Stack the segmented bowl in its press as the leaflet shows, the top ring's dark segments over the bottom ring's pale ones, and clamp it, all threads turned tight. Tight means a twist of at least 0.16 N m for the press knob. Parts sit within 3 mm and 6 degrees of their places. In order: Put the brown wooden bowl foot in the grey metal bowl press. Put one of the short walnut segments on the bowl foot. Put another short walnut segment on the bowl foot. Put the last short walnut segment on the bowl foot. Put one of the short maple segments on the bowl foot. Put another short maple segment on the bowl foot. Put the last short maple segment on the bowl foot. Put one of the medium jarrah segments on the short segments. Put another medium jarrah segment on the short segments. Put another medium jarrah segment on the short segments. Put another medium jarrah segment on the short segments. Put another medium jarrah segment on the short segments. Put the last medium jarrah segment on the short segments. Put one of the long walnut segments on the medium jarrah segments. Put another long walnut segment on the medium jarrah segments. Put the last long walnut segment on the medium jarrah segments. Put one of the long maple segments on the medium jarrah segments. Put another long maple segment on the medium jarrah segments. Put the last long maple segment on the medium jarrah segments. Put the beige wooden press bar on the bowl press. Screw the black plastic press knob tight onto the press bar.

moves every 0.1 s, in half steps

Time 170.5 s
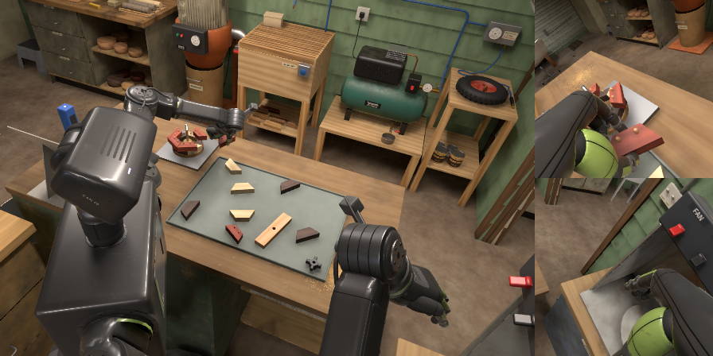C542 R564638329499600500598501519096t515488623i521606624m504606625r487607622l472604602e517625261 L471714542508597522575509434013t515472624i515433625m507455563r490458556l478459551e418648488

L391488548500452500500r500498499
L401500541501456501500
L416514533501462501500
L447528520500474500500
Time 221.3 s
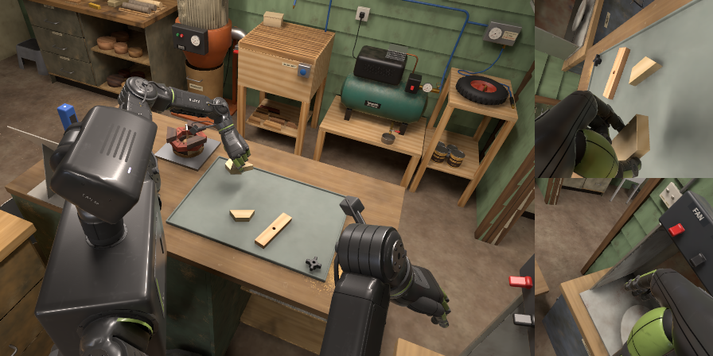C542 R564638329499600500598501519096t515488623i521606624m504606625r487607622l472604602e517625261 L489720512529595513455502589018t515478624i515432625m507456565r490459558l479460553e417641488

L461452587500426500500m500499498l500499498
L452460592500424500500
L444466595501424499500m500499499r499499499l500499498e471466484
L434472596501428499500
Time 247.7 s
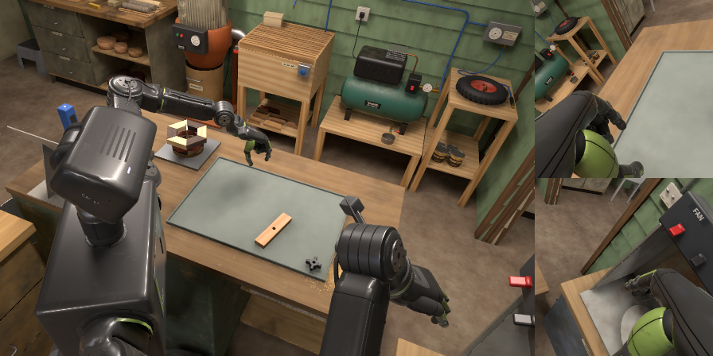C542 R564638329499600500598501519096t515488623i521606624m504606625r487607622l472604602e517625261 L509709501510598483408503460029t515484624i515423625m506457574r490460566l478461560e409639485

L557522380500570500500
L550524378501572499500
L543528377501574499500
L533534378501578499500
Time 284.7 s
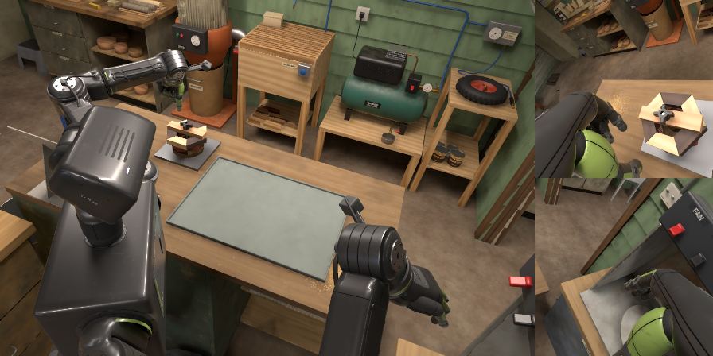C542 R564638329499600500598501519096t515488623i521606624m504606625r487607622l472604602e517625261 L434673534500600501540501408024t515481624i515425625m507456574r490460566l479461559e380632467

L500498497500500500500
hold
hold
hold
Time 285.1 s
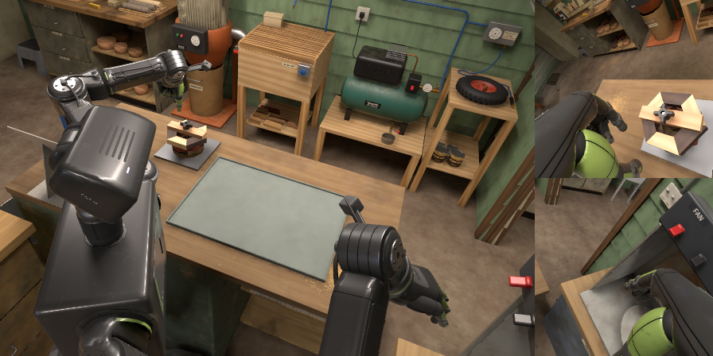C542 R564638329499600500598501519096t515488623i521606624m504606625r487607622l472604602e517625261 L434674534499600501540501408024t515481624i515425625m507456574r490460566l479461559e380632467

hold
hold
hold
hold
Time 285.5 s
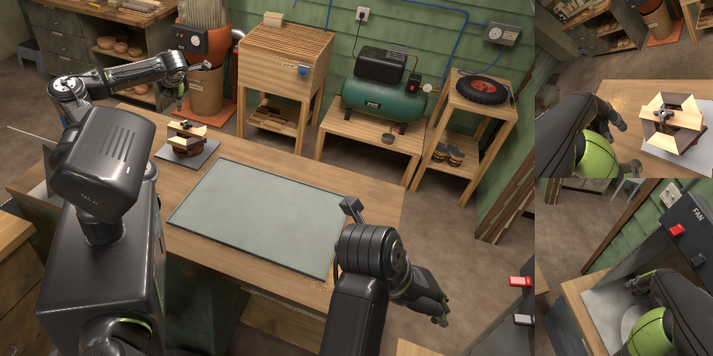C542 R564638329499600500598501519096t515488623i521606624m504606625r487607622l472604602e517625261 L434674533499600501540501408024t515481624i515425625m507456574r490460566l479461559e380632467

hold
hold
hold
hold
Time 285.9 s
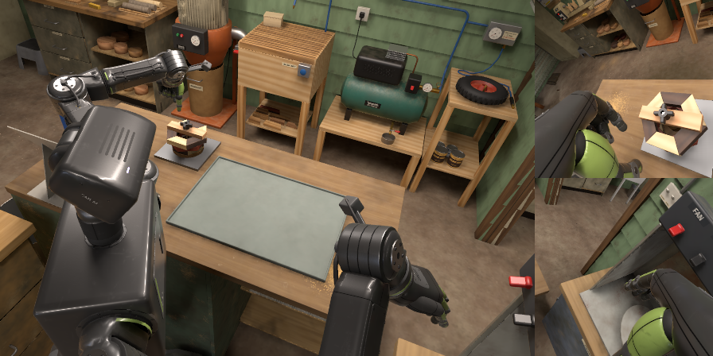C542 R564638329499600500598501519096t515488623i521606624m504606625r487607622l472604602e517625261 L434674533499600501540501408024t515481624i515425625m507456574r490460566l479461559e381632467

done
